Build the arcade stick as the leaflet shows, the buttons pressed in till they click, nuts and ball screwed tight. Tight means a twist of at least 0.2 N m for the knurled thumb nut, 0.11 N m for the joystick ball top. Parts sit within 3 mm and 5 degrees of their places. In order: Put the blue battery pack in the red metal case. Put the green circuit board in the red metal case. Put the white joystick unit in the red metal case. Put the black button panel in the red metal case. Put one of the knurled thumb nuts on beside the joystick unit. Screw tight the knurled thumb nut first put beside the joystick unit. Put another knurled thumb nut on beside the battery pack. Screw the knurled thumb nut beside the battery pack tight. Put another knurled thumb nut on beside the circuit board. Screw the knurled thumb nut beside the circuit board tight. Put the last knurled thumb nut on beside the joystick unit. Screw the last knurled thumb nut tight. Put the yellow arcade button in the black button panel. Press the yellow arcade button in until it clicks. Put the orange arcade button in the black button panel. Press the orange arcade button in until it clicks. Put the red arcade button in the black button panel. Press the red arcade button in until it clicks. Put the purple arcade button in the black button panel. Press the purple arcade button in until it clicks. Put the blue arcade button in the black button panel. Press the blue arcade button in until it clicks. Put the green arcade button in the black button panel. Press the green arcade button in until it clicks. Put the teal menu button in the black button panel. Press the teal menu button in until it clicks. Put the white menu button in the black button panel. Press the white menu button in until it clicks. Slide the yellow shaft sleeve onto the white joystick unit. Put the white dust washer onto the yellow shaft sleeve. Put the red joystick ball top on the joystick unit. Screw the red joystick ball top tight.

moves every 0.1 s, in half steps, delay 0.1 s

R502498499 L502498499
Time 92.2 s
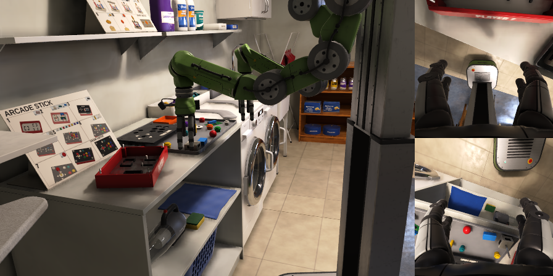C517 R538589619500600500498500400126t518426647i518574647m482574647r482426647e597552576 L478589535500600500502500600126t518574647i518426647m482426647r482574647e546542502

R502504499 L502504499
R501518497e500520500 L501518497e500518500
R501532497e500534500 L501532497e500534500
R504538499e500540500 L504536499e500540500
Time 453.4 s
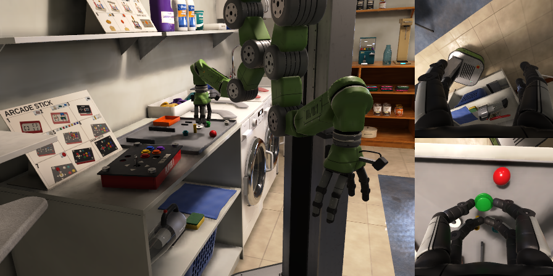C517 R484604650501600500479501402029t518478646i518523646m482507642r482493642e529556591 L574602433500600500421500438126t518574647i518426647m482426647r482574647e557568502

R393492442499442503500
R410490419499442503500
R427488400499442503500
R437486391499440503500
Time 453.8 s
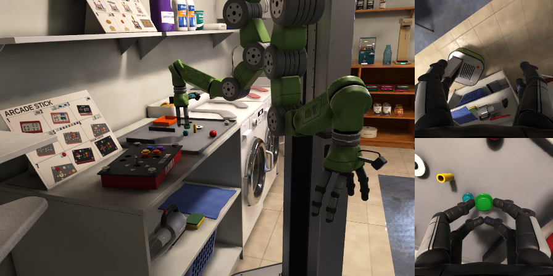C517 R462603635501600501522500403029t518478646i518523646m482507642r482493642e524555592 L574602433500600500421500438126t518574647i518426647m482426647r482574647e557568502

R445488386499436503500
R455488382498434501500
R465490381498432501500
R473490378498430501500
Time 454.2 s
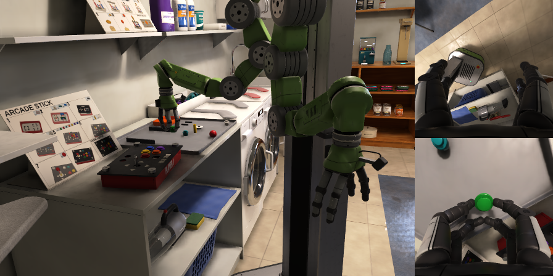C517 R450600607501600501570501428029t518478646i518523646m482507642r482493642e523554589 L574602433500600500421500438126t518574647i518426647m482426647r482574647e557568502

R484488374498430501500
R495488375496430501500
R507488375496430501500
R519488377498430501500
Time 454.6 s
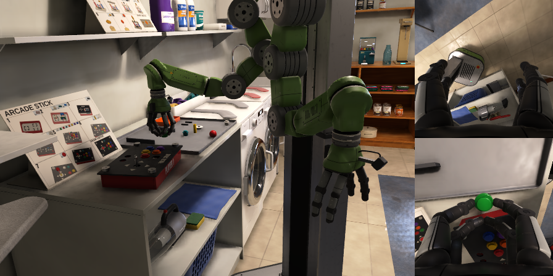C517 R448598583500600501594500467029t518478646i518523646m482507642r482493642e523552586 L574602433500600500421500438126t518574647i518426647m482426647r482574647e557568502

R521488376497428499500
R516488376497426499500
R507490379498428501500
R500498386498434501500
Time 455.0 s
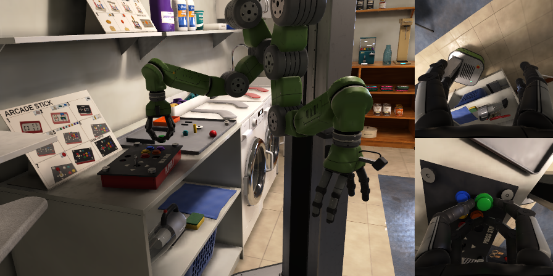C517 R452595556500600502598500520029t518478646i518523646m482507642r482493642e521550582 L574602433500600500421500438126t518574647i518426647m482426647r482574647e557568502

R495510406496450499500
R492526441496476499500e478502480
R493528473
R497514492
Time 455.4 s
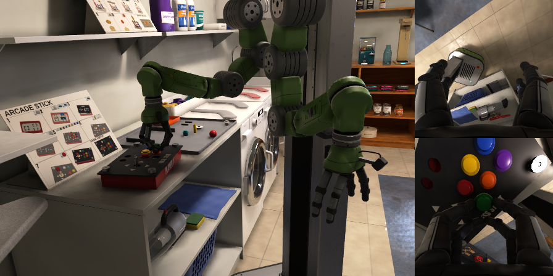C517 R451599539500600501588499547029t518478646i518523646m482507642r482493642e516550577 L574602433500600500421500438126t518574647i518426647m482426647r482574647e557568502

R500502500
hold
hold
hold
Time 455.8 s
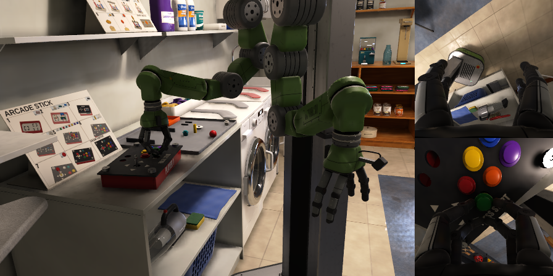C517 R451600538500600500588500547029t518478646i518523646m482507642r482493642e516550577 L574602433500600500421500438126t518574647i518426647m482426647r482574647e557568502

R501500502
R501504502
R501506502
R501506502
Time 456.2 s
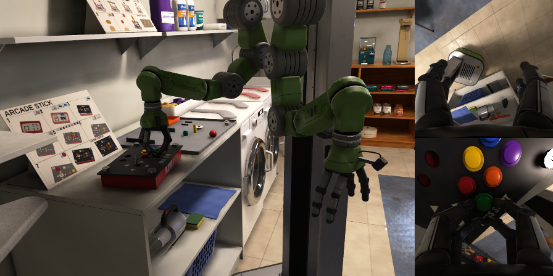C517 R450601538500600500588500547029t518478646i518523646m482507642r482493642e516550577 L574602433500600500421500438126t518574647i518426647m482426647r482574647e557568502

R501508502
R500508500
R502508499
R503508501
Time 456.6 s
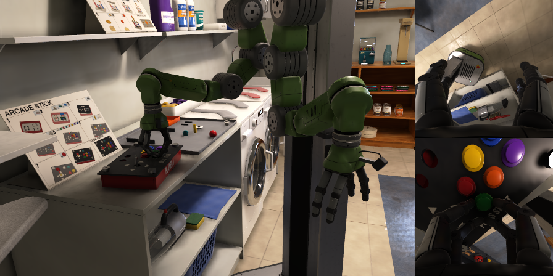C517 R450603538500600500588500547029t518478646i518523647m482507642r482493642e516551577 L574602433500600500421500438126t518574647i518426647m482426647r482574647e557568502

R503508501
hold
R501500502
hold
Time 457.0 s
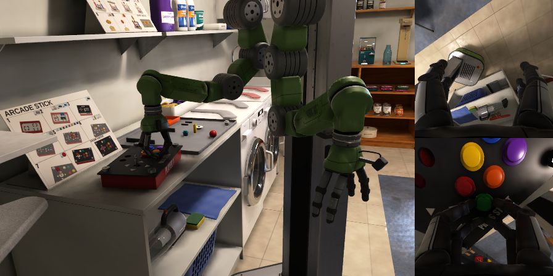C517 R450603538500600500588500547029t518478646i518523647m482507642r482493642e516551577 L574602433500600500421500438126t518574647i518426647m482426647r482574647e557568502

hold
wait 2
R503500503
hold
hold
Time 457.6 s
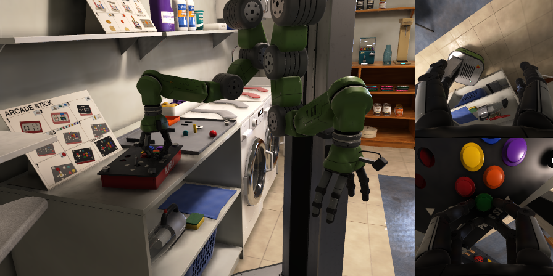C517 R451604538500600500588500547029t518478646i518523646m482507642r482493642e517552577 L574602433500600500421500438126t518574647i518426647m482426647r482574647e557568502

hold
Rt500506498i500491497m500499499
R501502502t500501500i500499500m500499500r500501500
Rt500499500i500501500m500501500r500499500
